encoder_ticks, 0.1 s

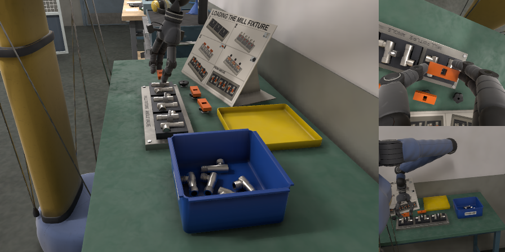R joints 82 40 -119 129 -70 -11 63, 405 -197 102, -26 -5 -96, -40 91 6, 61, tips 0 -43 176, 15 32 176, -15 50 178. Torso joints 938. Base. Camera 485 -1255 456, 2 88 -47, 100 -2 0
2985,2498,695,3514,1247,1928,2762,61,0,-43,176,15,32,176,-15,50,178,938,0,0,2048

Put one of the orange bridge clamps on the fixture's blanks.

2983,2499,694,3510,1249,1926,2756,46,0,-30,174,15,32,176,-15,31,176,938,0,0,2048
